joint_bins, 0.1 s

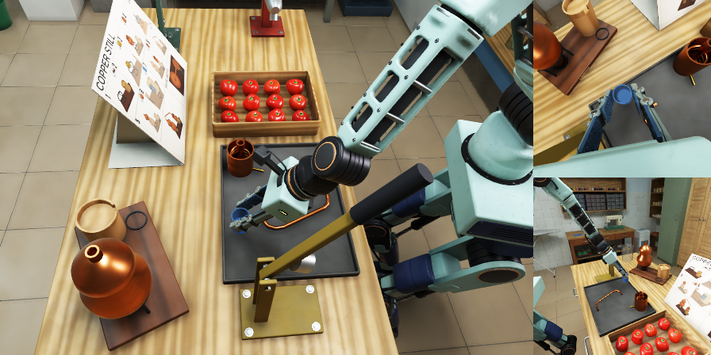R joints -20 31 13 117 98 -25 108, 551 213 929, 54 -4 -84, -6 -100 1, 39. Torso joints 374. Base. Camera 479 588 1597, 5 -58 -81, -98 -17 6

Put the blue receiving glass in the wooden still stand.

138 134 133 115 137 132 102 54 128 128 128 128
